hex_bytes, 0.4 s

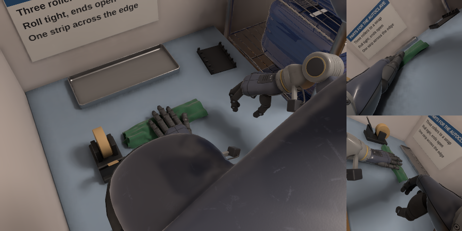R 174 721 591, -13 99 5, -90 -14 40, 40, tips 15 19 125, 23 74 126, 7 74 125, -10 40 66, -22 39 59. L -18 835 571, -21 86 46, 39 51 -77, 28, tips 56 -104 74, 26 -141 100, 4 -153 102, -18 -145 97, -40 -124 84. Base. Camera 1643, -3 78 62, 100 3 0

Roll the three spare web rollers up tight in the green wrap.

80080080080080080094D800800800800800800800800800800800800800800800800800800800800800B4A80080080080B7CE7B7800800800800800800803806806800800800
